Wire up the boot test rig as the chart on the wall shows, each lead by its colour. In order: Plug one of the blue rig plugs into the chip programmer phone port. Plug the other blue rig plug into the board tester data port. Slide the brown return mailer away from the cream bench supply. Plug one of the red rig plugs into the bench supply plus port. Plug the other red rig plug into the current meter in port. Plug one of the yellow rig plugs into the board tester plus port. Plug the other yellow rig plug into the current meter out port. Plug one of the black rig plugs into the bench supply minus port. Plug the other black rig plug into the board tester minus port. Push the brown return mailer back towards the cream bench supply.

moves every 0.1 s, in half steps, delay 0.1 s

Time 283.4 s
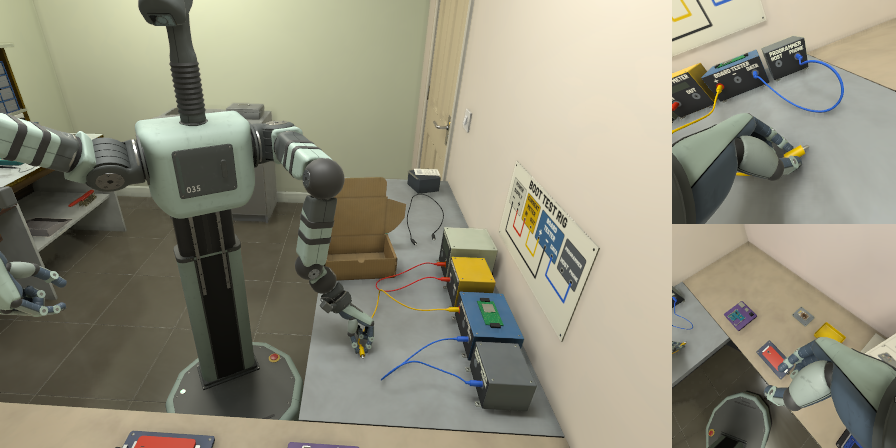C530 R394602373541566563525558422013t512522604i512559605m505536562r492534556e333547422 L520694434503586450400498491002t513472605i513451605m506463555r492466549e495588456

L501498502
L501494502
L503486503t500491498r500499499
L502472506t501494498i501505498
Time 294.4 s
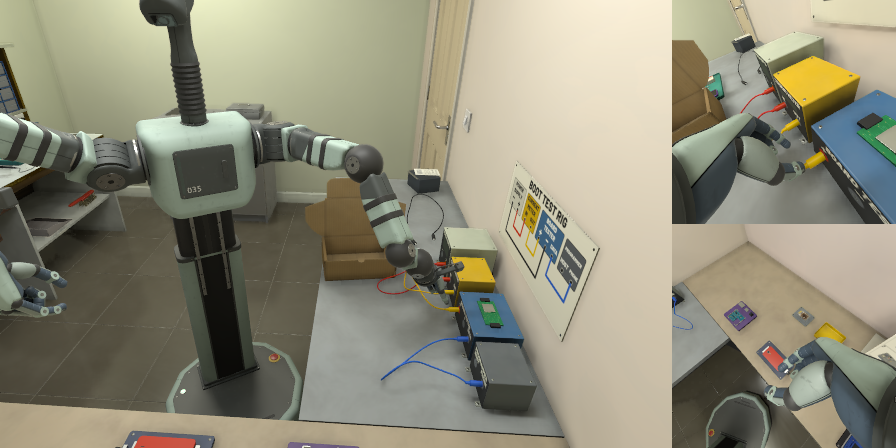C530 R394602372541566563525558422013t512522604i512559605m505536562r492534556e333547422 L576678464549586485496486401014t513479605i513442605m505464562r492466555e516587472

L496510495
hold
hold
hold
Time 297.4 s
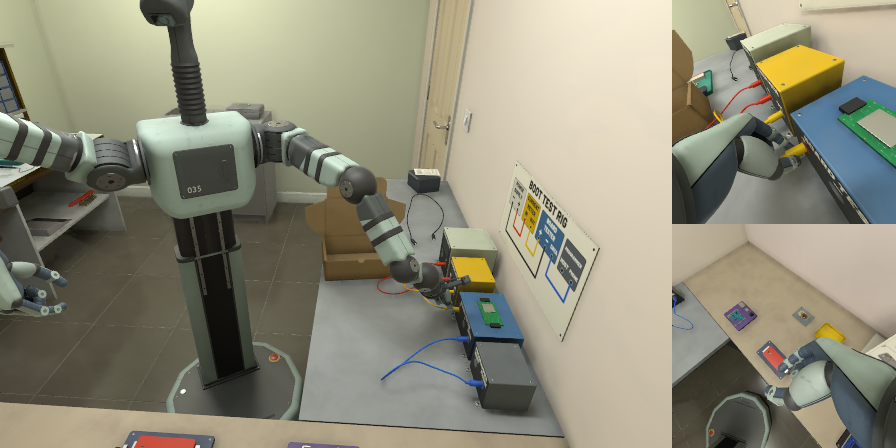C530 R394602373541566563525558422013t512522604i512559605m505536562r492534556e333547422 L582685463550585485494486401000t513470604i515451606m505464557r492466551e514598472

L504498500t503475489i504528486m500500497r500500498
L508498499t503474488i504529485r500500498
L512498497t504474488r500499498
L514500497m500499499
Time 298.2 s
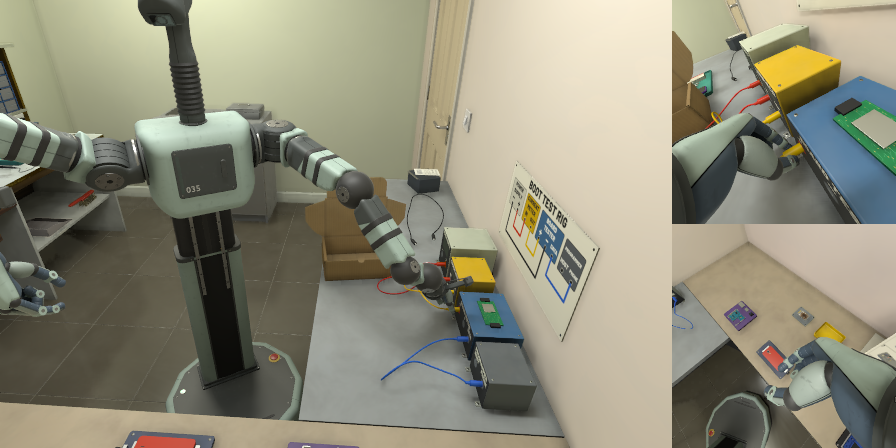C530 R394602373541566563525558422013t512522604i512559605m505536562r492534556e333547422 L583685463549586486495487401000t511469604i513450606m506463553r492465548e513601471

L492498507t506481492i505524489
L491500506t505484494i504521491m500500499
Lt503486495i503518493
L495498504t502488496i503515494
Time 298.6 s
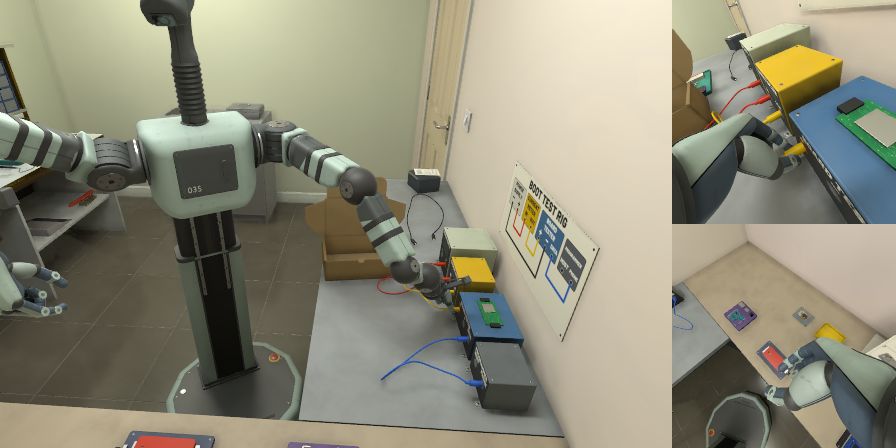C530 R395602372541566563525558422013t512522604i512559605m505536562r492534556e333547422 L582685463550585485494486401001t514470604i513451606m506462553r492464547e514598472

Lt501489497i502514495
Lt501492498i502510497
Lt500497499i500503499
L497498503t500499500i500499500
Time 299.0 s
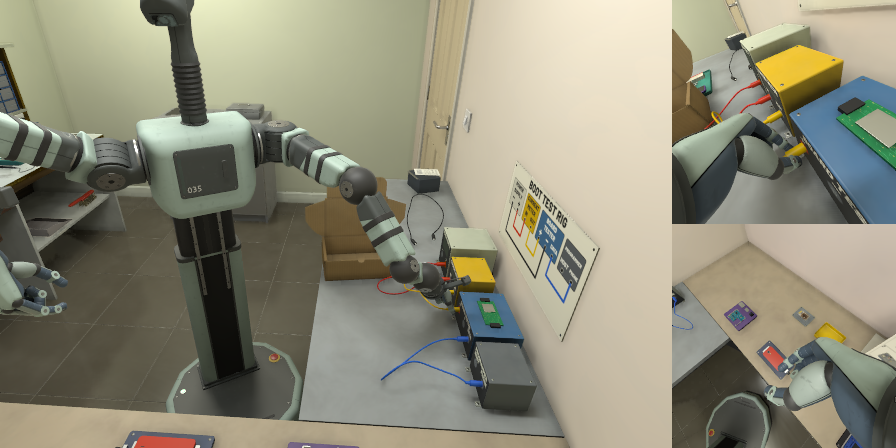C530 R394602373541566563525558422013t512522604i512559605m505536562r492534556e333547422 L582685463550585485494486401002t513471605i513451606m506463552r492464547e514598472

Lt500500499
Li500499500
Lt500501500
Lt500503500i499497500
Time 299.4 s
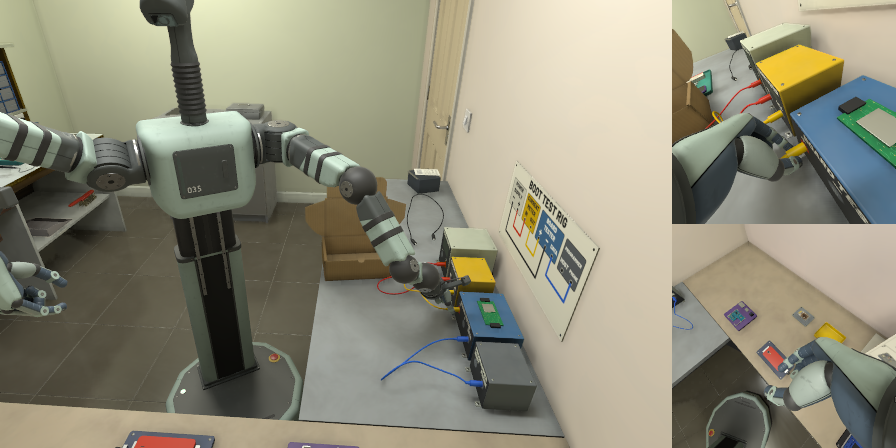C530 R394602373541566563525558422013t512522604i512559605m505536562r492534556e332547422 L582685463550585485494486401004t514473604i513448606m506463552r492464547e514598472

Lt500507500i499493499m500501502r500501502
Lt499507500m500501506r500502505
Lt499504500m500500505r500502506
Li500499500m500500503
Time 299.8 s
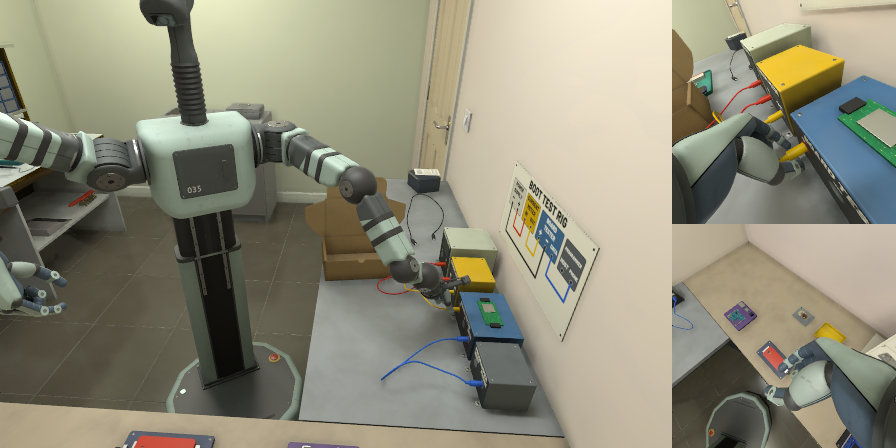C530 R394602373541566563525558422013t512522604i512559605m505536562r492534556e332547422 L582685463550585485494486401014t513479604i512442605m506464557r492466551e514598472

Lm500500502r500500504
hold
Lm500500502
Lm500500502
L495492504
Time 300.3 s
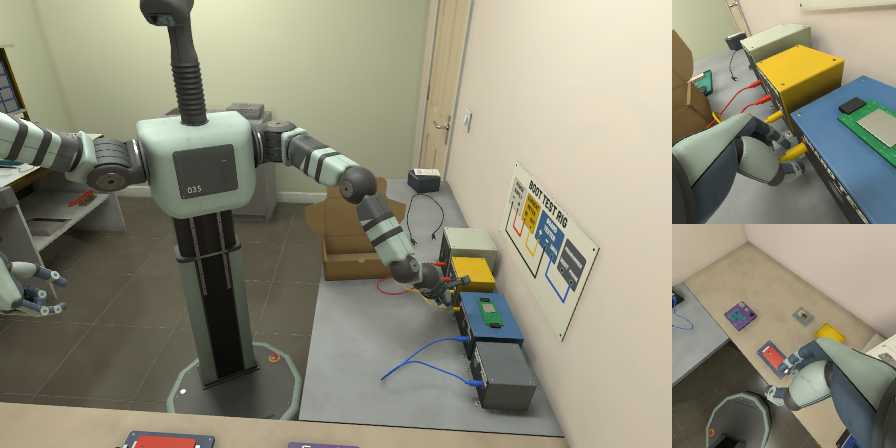C530 R394602373541566563525558422013t512522604i512559605m505536562r492534556e333547422 L582685463550585485494486401014t513479604i512442605m506464559r492466555e514598472

L493482503m500500502
L489466505
L486454508m500500502
L491436515501500502500
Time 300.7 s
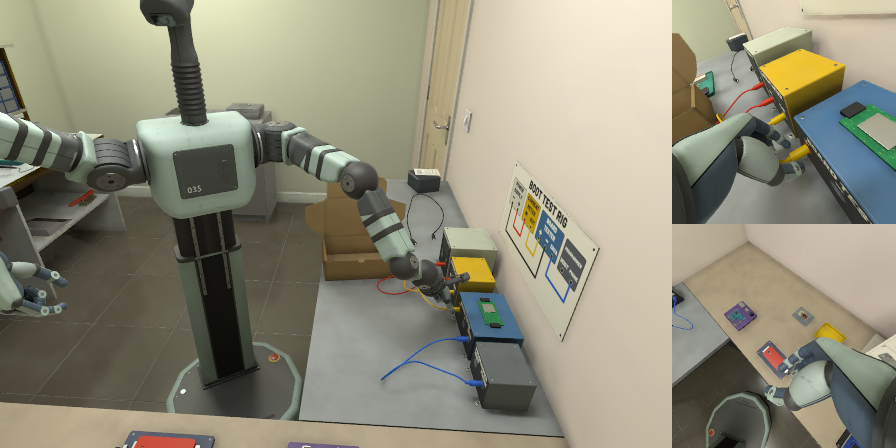C530 R394602373541566563525558422013t512522604i512559605m505536562r492534556e333547422 L580680463550585485494486401013t513479604i512442605m506464561r492466555e516590472

L500424522503500503500
L514412529503500503500
L525406535505498502500
L531404539506500504500
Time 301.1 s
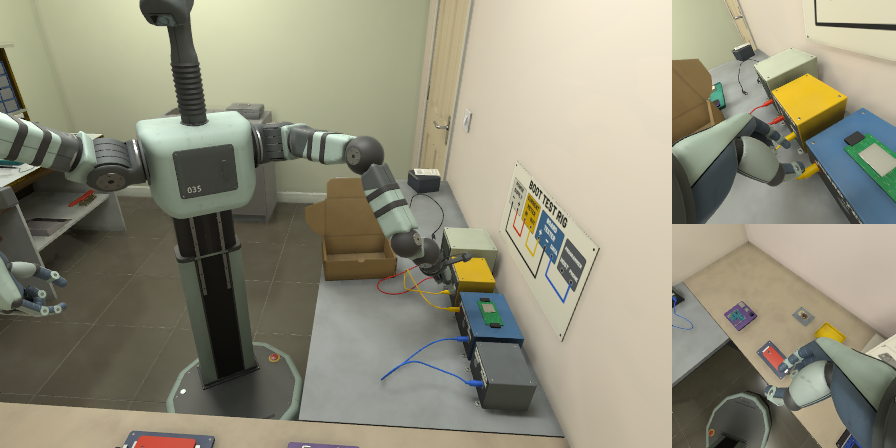C530 R394602373541566563525558422013t512522604i512559605m505536562r492534556e333547422 L581664468548587486494488401013t513479604i512442605m506464562r492466555e518574477

L529408540506500504500
L516414545506500504500
L496426549508500503500
L472442554508500503500
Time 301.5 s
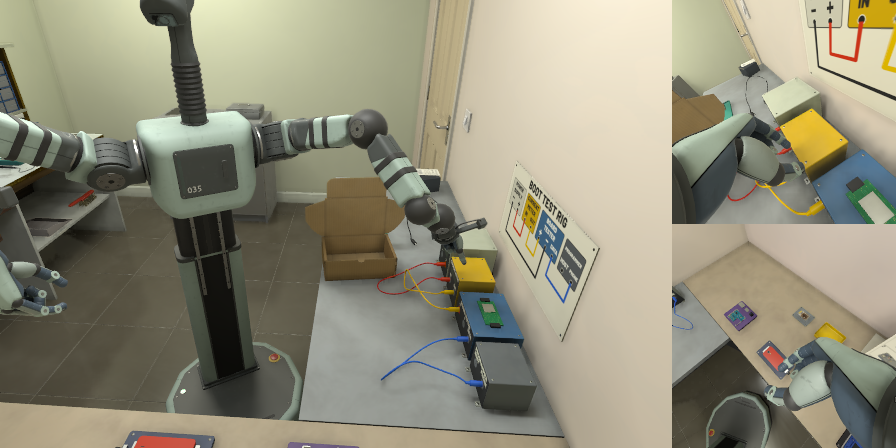C530 R394602373541566563525558422013t512522604i512559605m505536562r492534556e333547422 L586646476546588490494492400013t513479604i512442605m506464562r492466555e519561484

L452456558509500505500
L442468558509500505500
L444478549508500503500
L456488535505500502500
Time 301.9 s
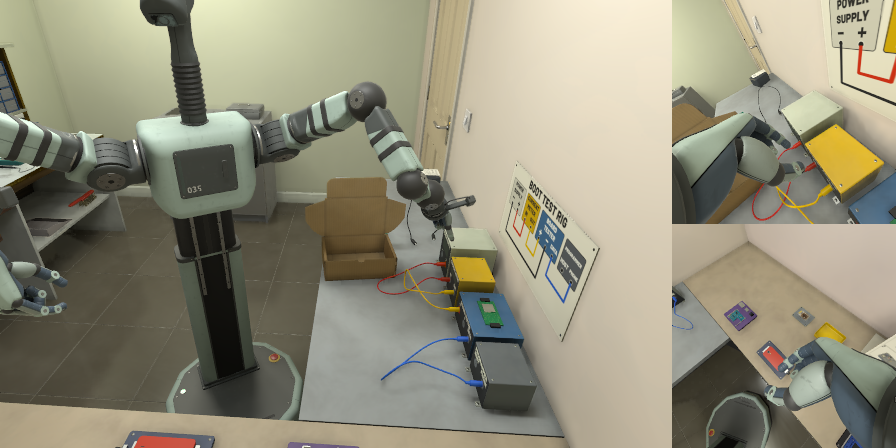C530 R394602373541566563525558422013t512522604i512559605m505536562r492534556e333547422 L576638488543590495494498400013t513479604i512442605m506464562r492466555e518550493

L471492525
L486496512
L495498504501498502500
hold
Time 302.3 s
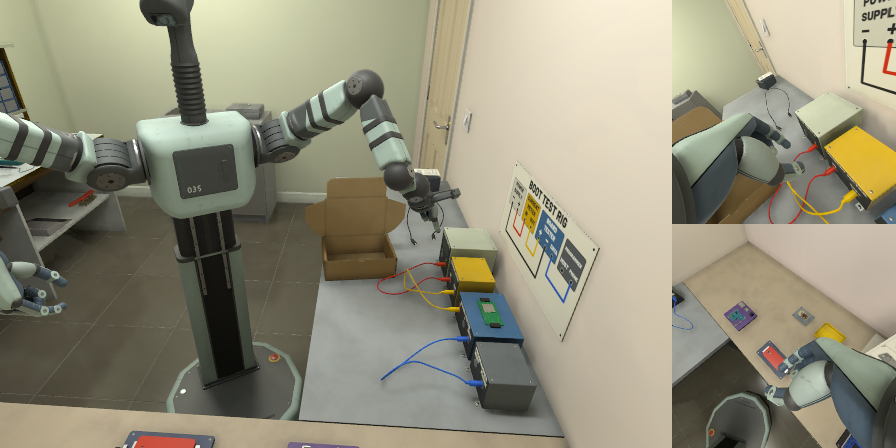C530 R394602373541566563525558422013t512522604i512559605m505536562r492534556e333547422 L571636492542591497494499400013t513479604i512442605m506464562r492466555e517547495

L501500502
B501500501
B505503509
B514509524
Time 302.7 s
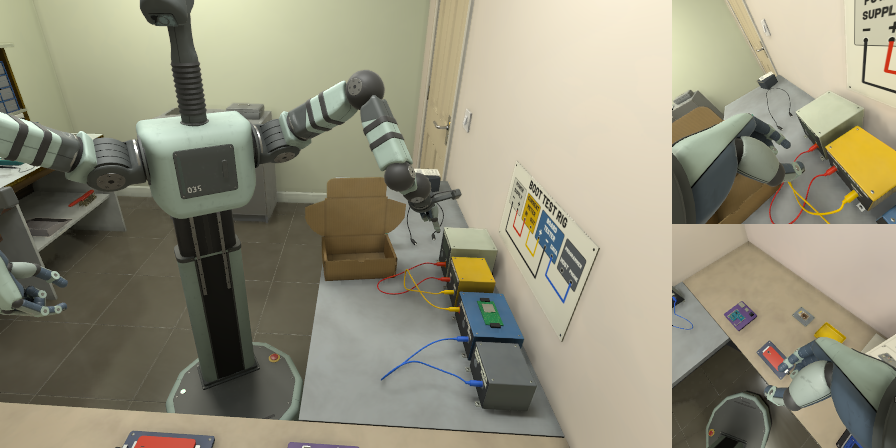C530 R395602373541566563525558422013t512522604i512559605m505536562r492534556e334547421 L571636492541591498495500400013t513479604i512442605m506464562r492466555e518548496

B524517542
B531523557
B536526566
B538527569
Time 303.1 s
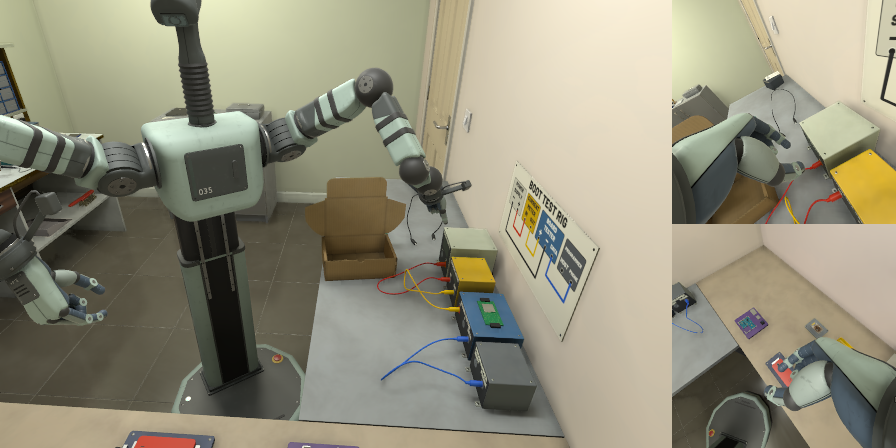C530 R424603366532566568535558426013t512522604i512559605m505536562r492534556e363547405 L584636508542591503508500400013t513479604i512442605m506464562r492466555e533548506

B536526565
B531523557
B524518546
B516511530
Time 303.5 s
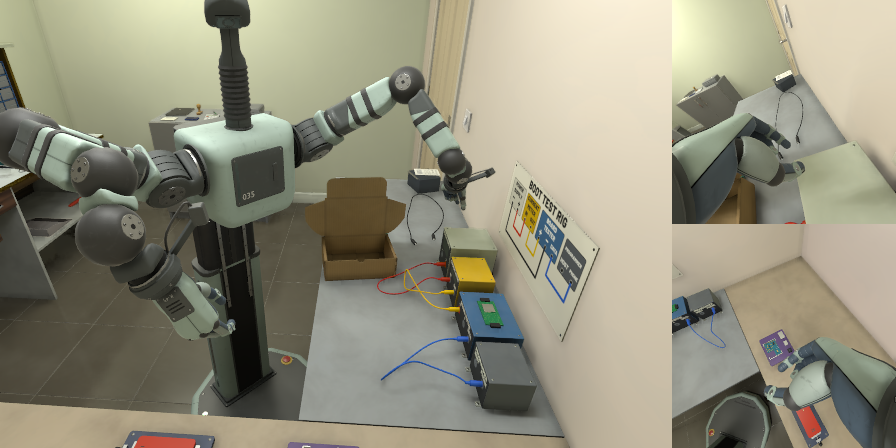C530 R468602365519566572548558434013t512522604i512559605m505536562r492534556e395547392 L599637533540591510526500403013t513479604i512442605m506464562r492466555e547547521

hold
hold
hold
hold
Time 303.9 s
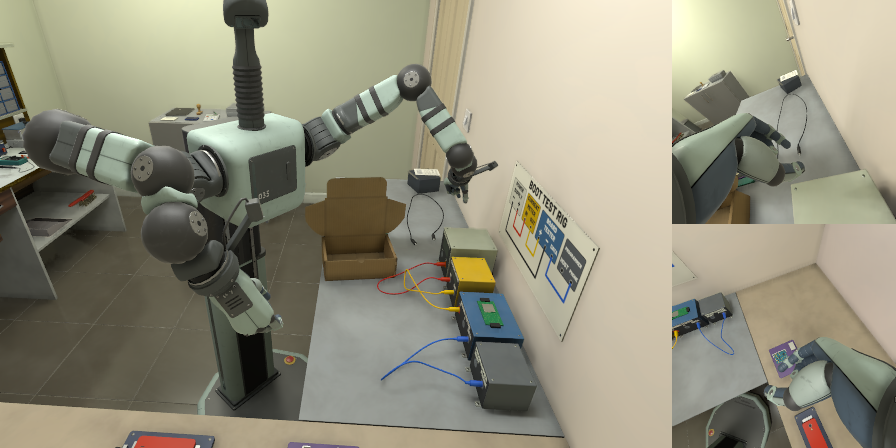C530 R475602366517566573550558436013t512522604i512559605m505536562r492534556e400547391 L600636538540591512529500404013t513479604i512442605m506464562r492466555e548547523

hold
hold
hold
hold
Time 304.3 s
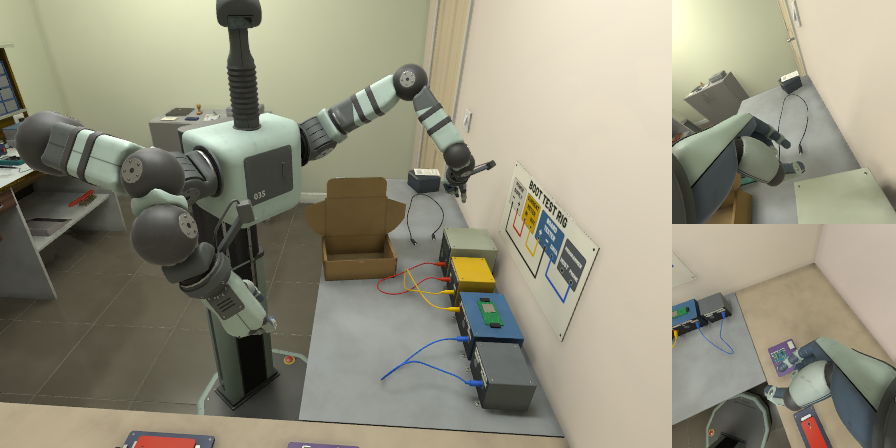C530 R475602366517566573550558436013t512522604i512559605m505536562r492534556e400547391 L600636538540591512529500404013t513479604i512442605m506464562r492466555e548548523

hold
hold
hold
L497502503500504500500
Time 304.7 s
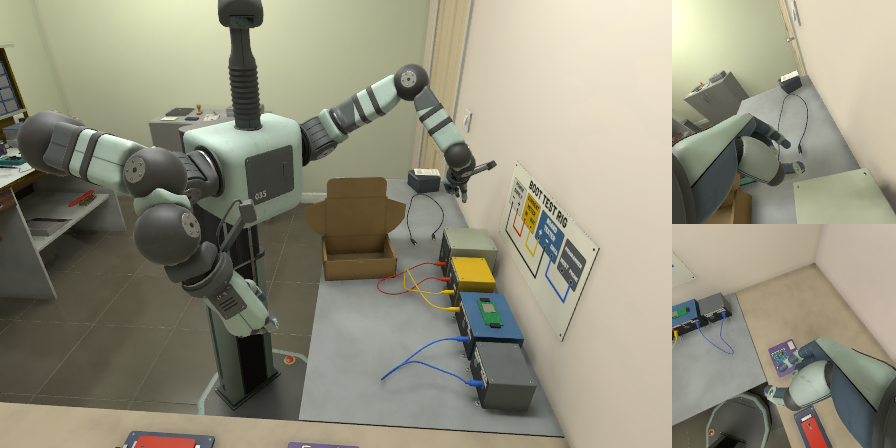C530 R475602366517566573550558436013t512522604i512559605m505536562r492534556e400547391 L600636538540591512529500404013t513479604i512442605m506464562r492466555e548548523

L495504509500508500500
L489506515499516498500
L483508522499524498500
L477510529499530498500
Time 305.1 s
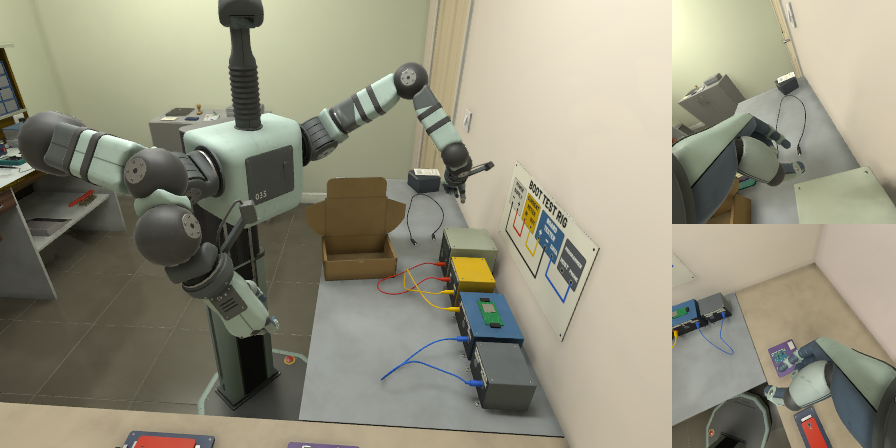C530 R475602365517566573550558436013t512522604i512559605m505536562r492534556e400547391 L599637540541591508521499402013t513479604i512442605m506464562r492466555e547546527

L476512531499534498500
L476512531501538497500
L476512531501538497500
L476508531498538496500
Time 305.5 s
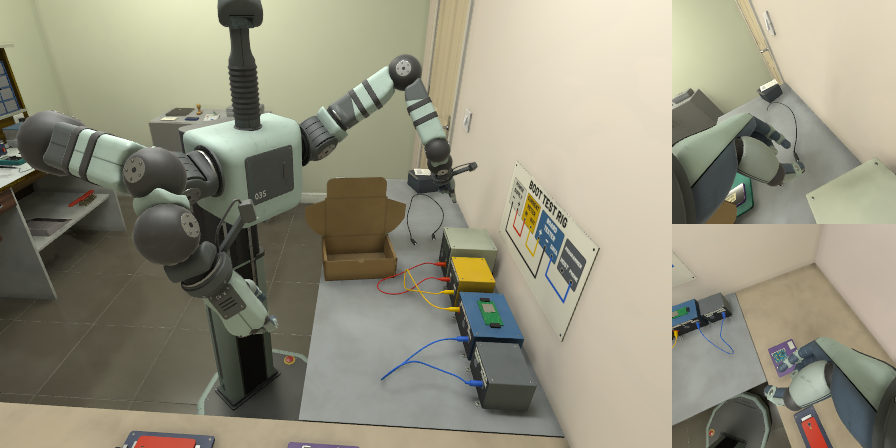C530 R475602366517566573550558436013t512522604i512559605m505536562r492534556e400547391 L594640545543590498496500400013t513479604i512442605m506464562r492466555e544543538

L474506532497536497500
L474502532497536499500e468484560
L475500534499538498500e463480552
L477498533499538498500e456476546
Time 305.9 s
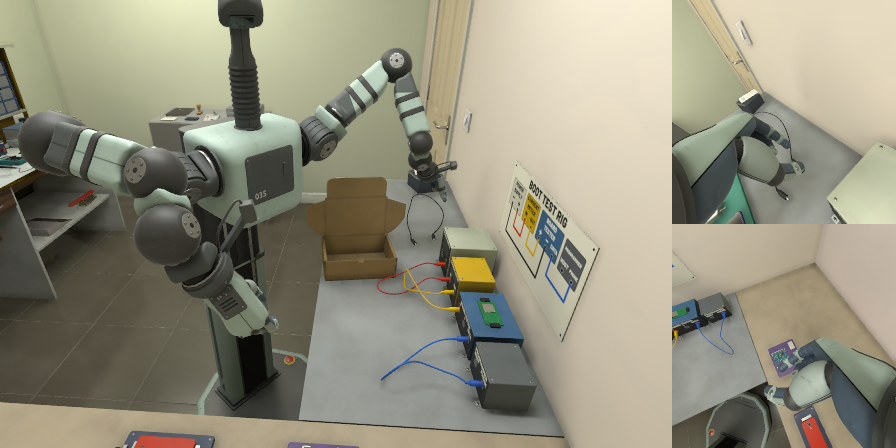C530 R475602366517566573550558436013t512522604i512559605m505536562r492534556e400547391 L590641551542589485469498405013t513479604i512442605m506464562r492466555e538539551

L476500531499538498500e455474533
L476500531499538498500e463470509
L476498531497536499500e474474493
L478496531497536497500e482484499
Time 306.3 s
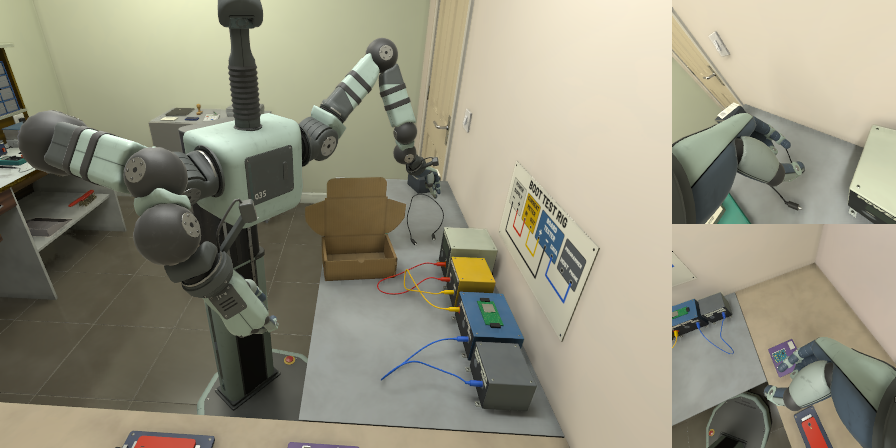C530 R475602366517566573550558436013t512522604i512559605m505536562r492534556e400547391 L585642557538589473445498417013t513479604i512442605m506464562r492466555e530533555

L478498531497538497500e492500512
L478504531498538496500e502514527
L480514530498538496500e513530538
L480534530499538498500e527552545
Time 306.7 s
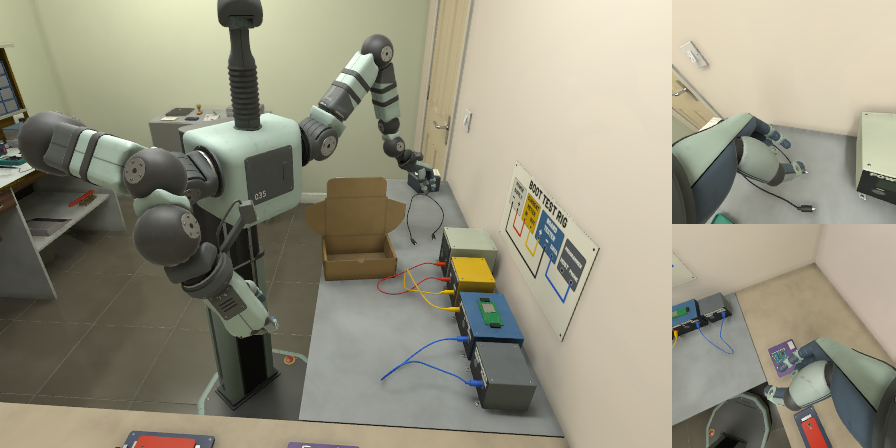C530 R475602366517566573550558436013t512522604i512559605m505536562r492534556e400547391 L580643563531588463425498434013t513479604i512442605m506464562r492466555e530536559

L480554530497538499500e543574547
L481576527497536499500e554602547
L481592527497536499500e555620545
L480602525497534499500e545630542
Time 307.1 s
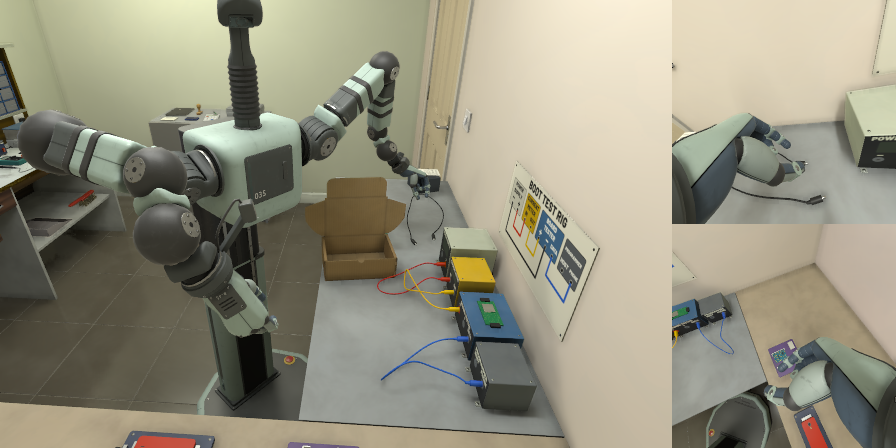C530 R475602366517566573550558436013t512522604i512559605m505536562r492534556e401547391 L576655568520587455410498456013t513479604i512442605m506464562r492466555e540555569

L480600525497532499500e525624541
L481592523497526499500e503608544
L485580517497520499500
L490564508499514498500
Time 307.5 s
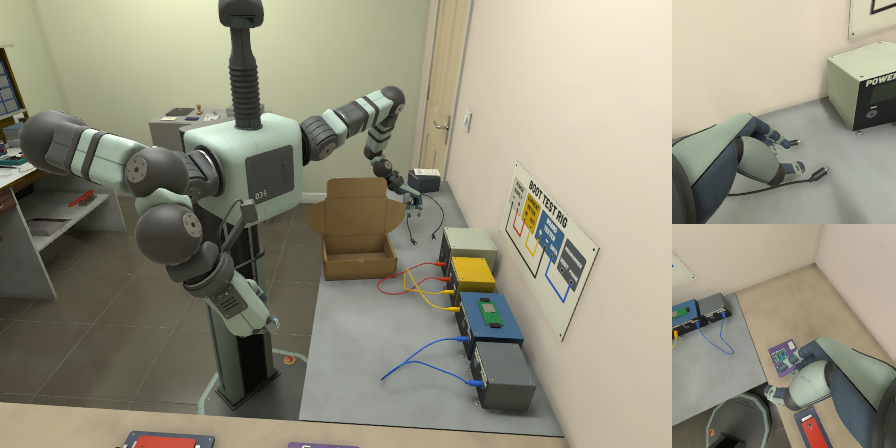C530 R475602366517566573550558436013t512522604i512559605m505536562r492534556e400547391 L572676573510586450403498476013t513479604i512442605m506464562r492466555e542577578

L495550504
L496532502500502500500
L497518499
hold
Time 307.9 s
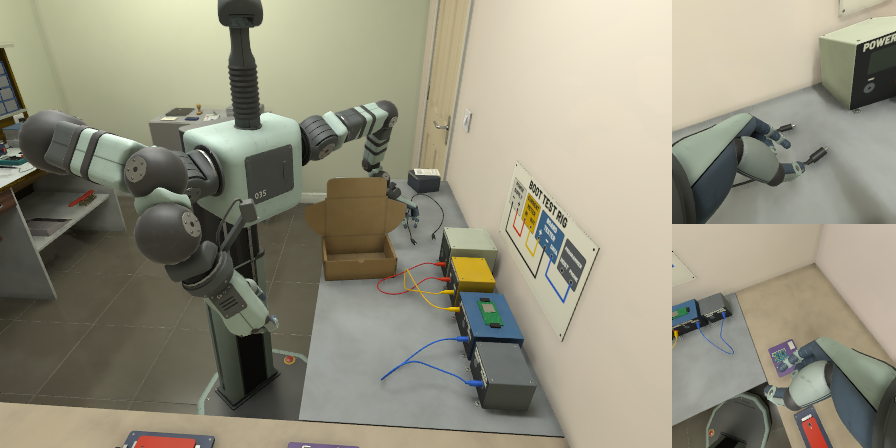C530 R475602366517566573550558436013t512522604i512559605m505536562r492534556e401547391 L571685574508586449402498481013t513479604i512442605m506464562r492466555e540584581

L498500501
hold
hold
hold
L500504489500498500500t500498500i500502500
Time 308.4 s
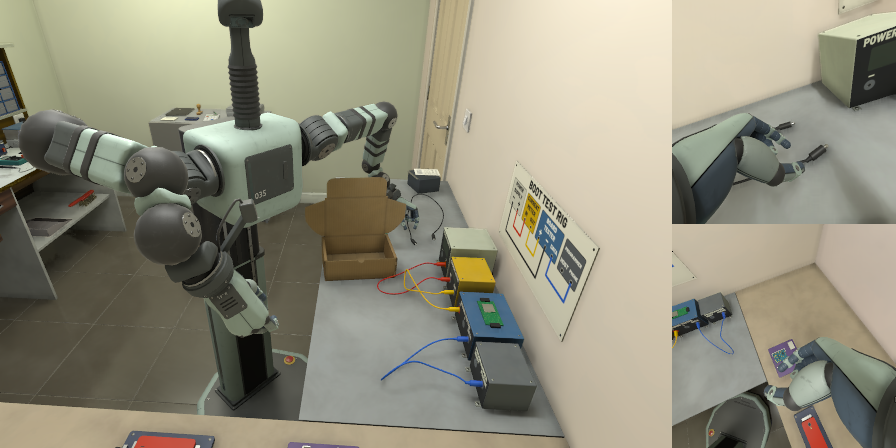C530 R475602366517566573550558436013t512522604i512559605m505536562r492534556e401547391 L571686574508586449402498481013t513479604i512442605m506464562r492466555e539585581

L502512478500496500500t500494499i501507499m500500499r500500499
L504520468500492500500t500499500i500502500m499499500r500500501
L505524465502490499500
L504520472r500500501
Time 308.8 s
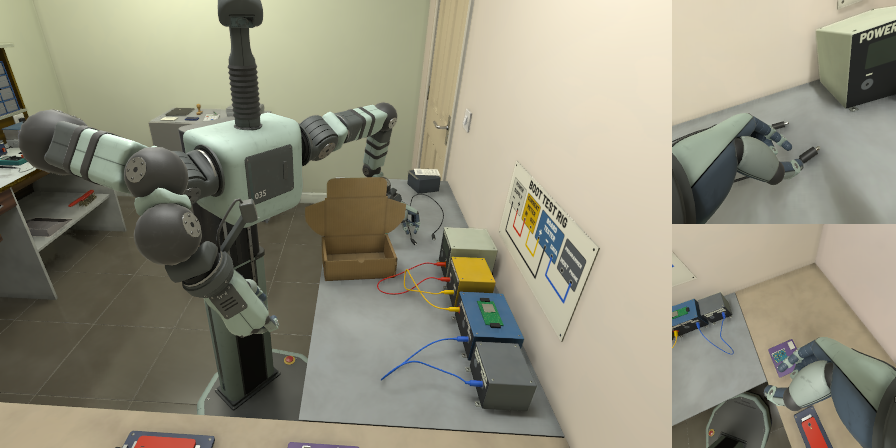C530 R475602366517566573550558436013t512522604i512559605m505536562r492534556e401547391 L572690568511586450403498476010t513477604i513445605m505463562r492466556e539586581

L500514485t500501500i500499500m500500501
L498508494
hold
hold
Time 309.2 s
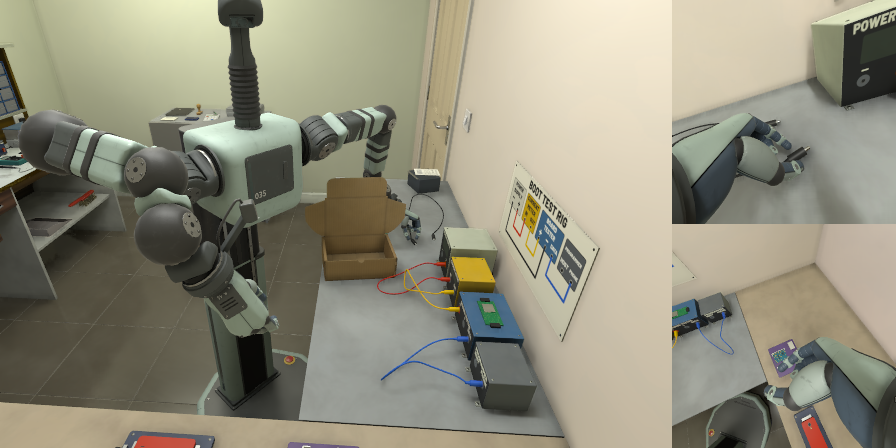C530 R475602366517566573550558436013t512522604i512559605m505536562r492534556e401547391 L573692566511586450403498475011t513478604i513444605m505463563r492466556e539587582

hold
L498500501
L498504501
L498508501
L498508501
L498508501
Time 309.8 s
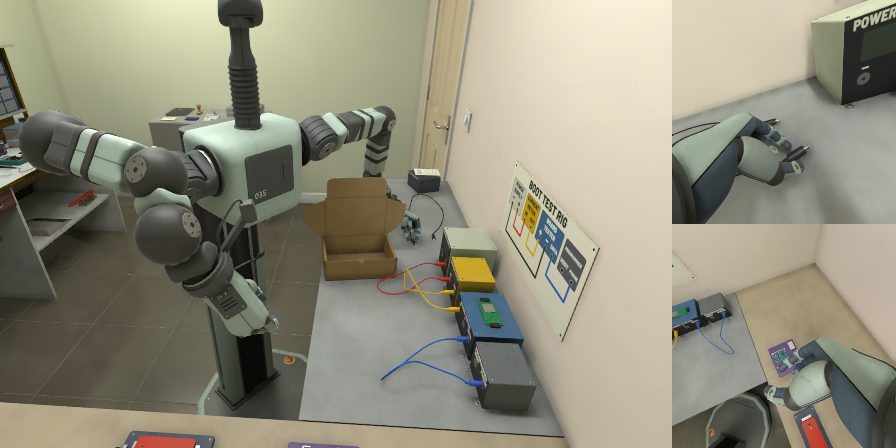C530 R475602366517566573550558436013t512522604i512559605m505536562r492534556e401547391 L573693566511586450403498475011t513478604i513444605m505463563r492466556e538589582

L500508500
L500508500
L498508501
L498508501
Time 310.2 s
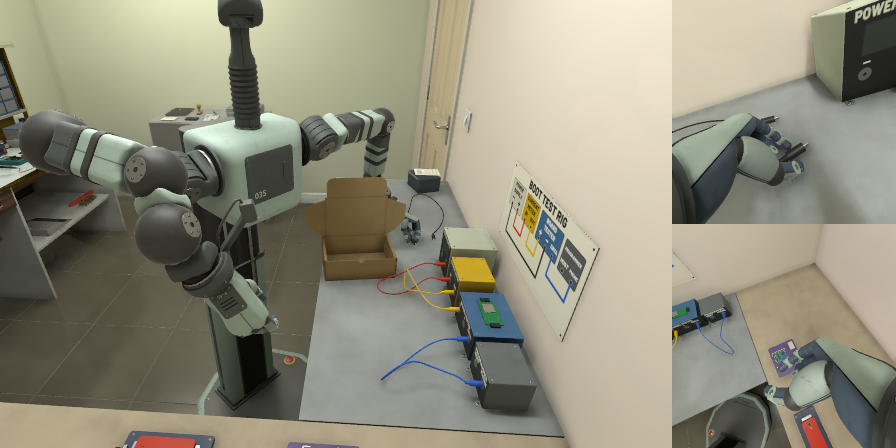C530 R475602366517566573550558436013t512522604i512559605m505536562r492534556e401547391 L573695566511586450403498475011t513478604i513445605m505463563r492466556e538590583

L498498501
hold
hold
L498500501
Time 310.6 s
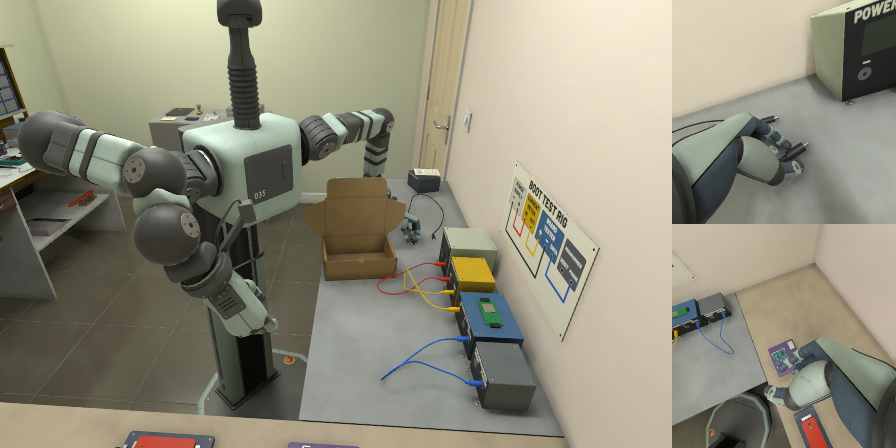C530 R475602366517566573550558436013t512522604i512559605m505536562r492534556e401547391 L573695566511586450403498475011t513478604i513445605m505463563r492466556e538590583

hold
hold
Lt500497500i500503500
L497500499t500495500i500505500
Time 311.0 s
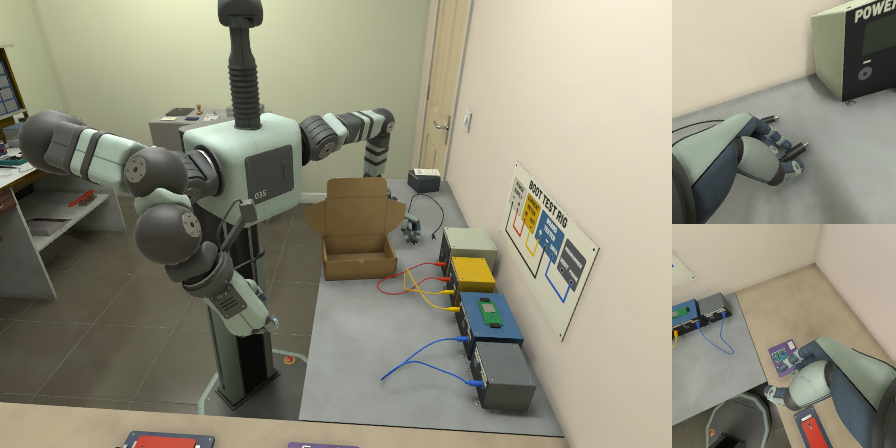C530 R475602366517566573550558436013t512522604i512559605m505536562r492534556e401547391 L573695566511586450403498475011t513478604i513444605m505463563r492466556e538590583

hold
Lt500496500i501505500
Lt500496500i501506500
hold
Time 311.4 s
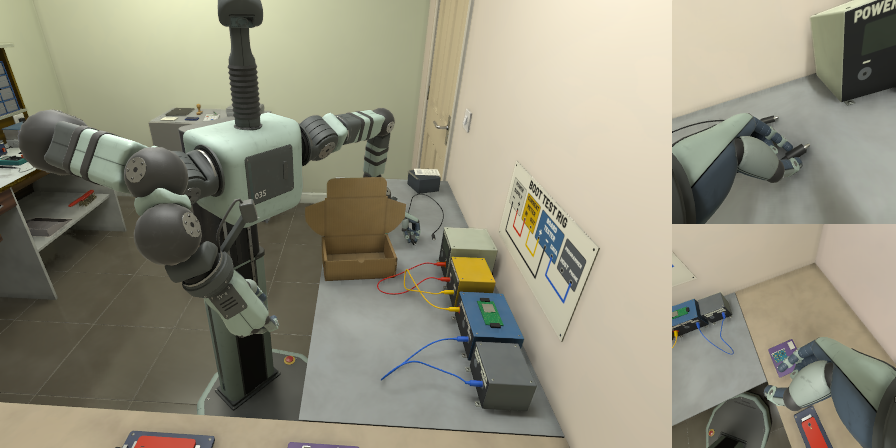C530 R475602366517566573550558436013t512522604i512559605m505536562r492534556e401547391 L573695566511586450403498475004t513473604i513449606m505463563r492466556e538590583

L498502501t500499500i500503499
L498504501t500494498i500507497m500500498r500500498
Lt500493497i501508496m500500497
Lt500491497i501509497r500500497
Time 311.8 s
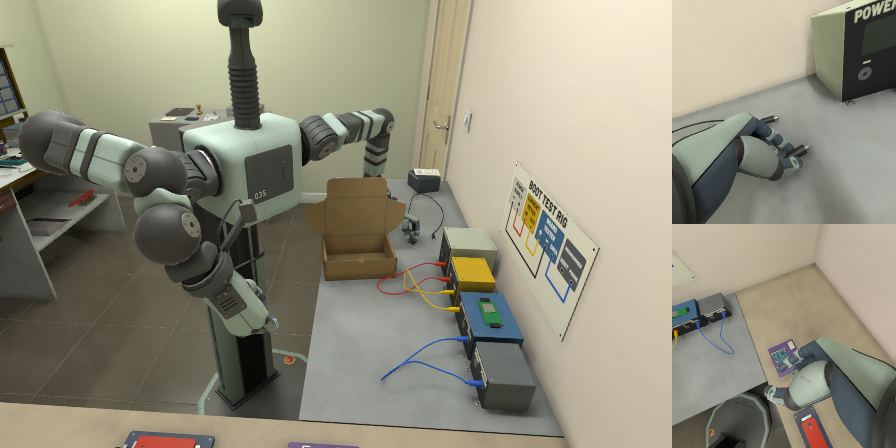C530 R475602366517566573550558436013t512522604i512559605m505536562r492534556e401547391 L573695566511586450403498475003t513472604i513451605m505463562r492466555e538590583

L498504501t500492498m500500497
L500504500m500500497r500500498
L498506501
Lm500500497r500500498
hold
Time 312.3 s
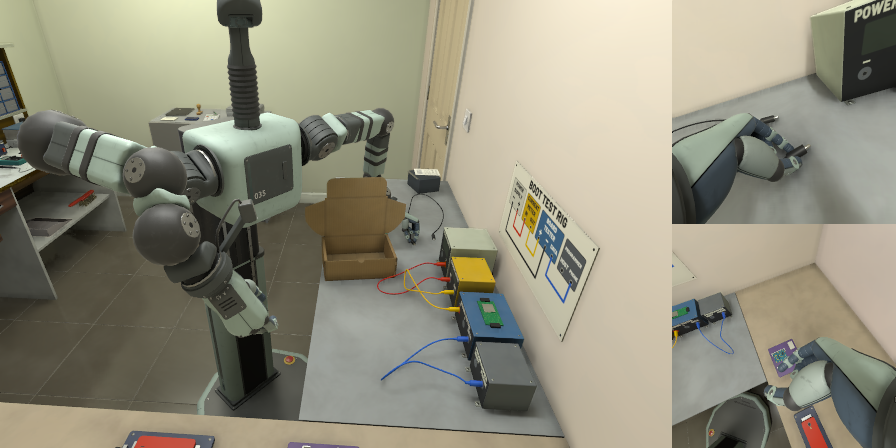C530 R475602366517566573550558436013t512522604i512559605m505536562r492534556e401547391 L573695566511586450403499475002t513472604i513452605m505463557r492466551e538590583

hold
L501496502m500500498r500500498
L503490503
L508476503i501506498m500499498r500499498
L509460505t500495499i501504499m500500499
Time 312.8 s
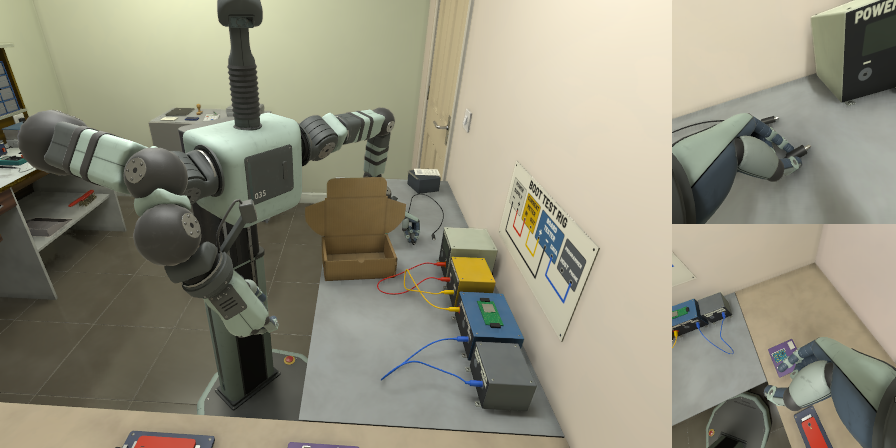C530 R475602366517566573550558436013t512522604i512559605m505536562r492534556e401547391 L574694566511586450403498475002t513472604i513452605m505463555r492466549e539588582

L509438507m500500501r500499500
L509422505m500501502r500500501
L506408504r500500502
L503402501
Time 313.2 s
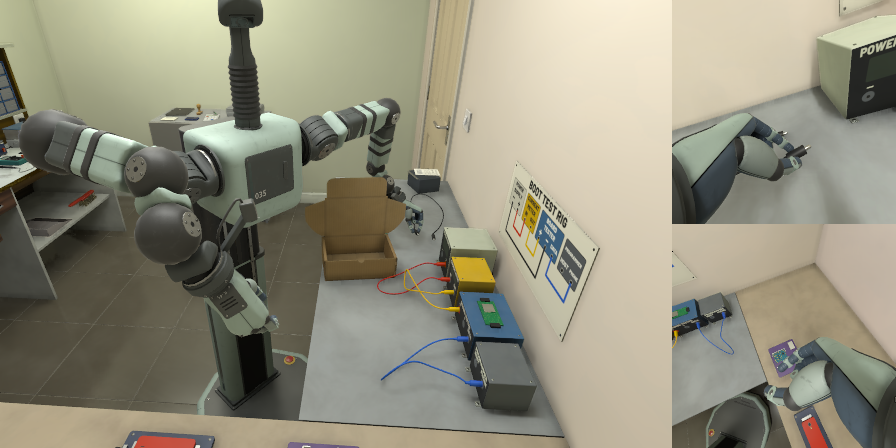C530 R475602366517566573550558436013t512522604i512559605m505536562r492534556e401547391 L576680567511586450403498475003t512472605i514451606m505463555r492465549e543575576

L500394500e511418452
L499392498
L498394496497498499500
L500402496498496501500
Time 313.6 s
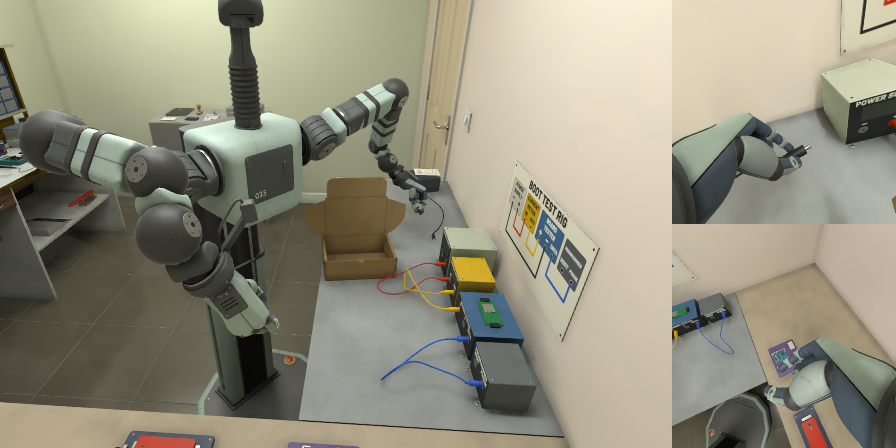C530 R475602366517566573550558436013t512522604i512559605m505536562r492534556e400547391 L576659568511586450403498475002t512472605i514451606m505463556r492465551e545558565

L504420490498490501500
L508442482498482501500
L513468473496474502500
L515486468497468503500
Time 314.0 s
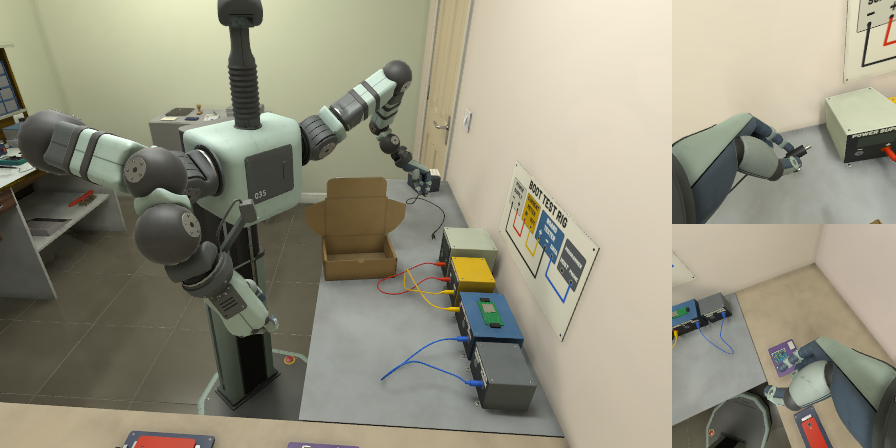C530 R475602366517566573550558436013t512522604i512559605m505536562r492534556e400547391 L578644565516586451406497465002t512472605i514451606m505463556r492465551e544547553

L515496464498466505500
L517498463497464503500
L517500461497464503500
L517500461497464503500t502495499m500500501
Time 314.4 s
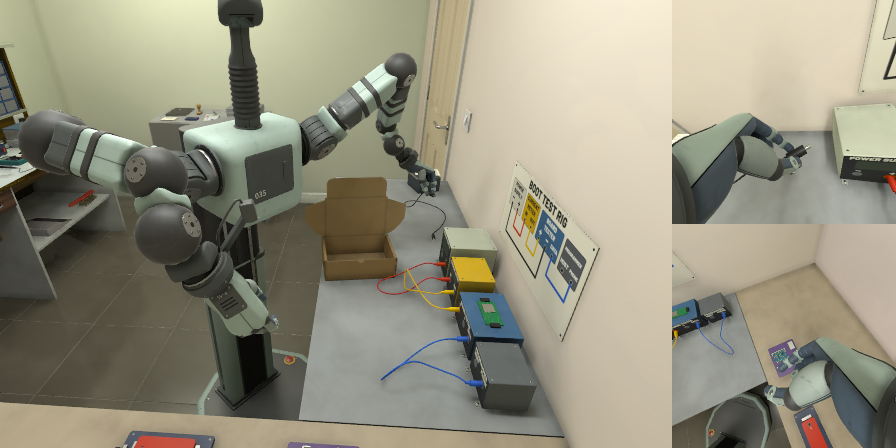C530 R475602366517566573550558436013t512522604i512559605m505536562r492534556e400547391 L582643557526585454418494443002t512472605i514451606m505463556r492465551e545542538

L517500461497462503500
L515502462497462503500
L508510460495462504500
L501520461495462504500
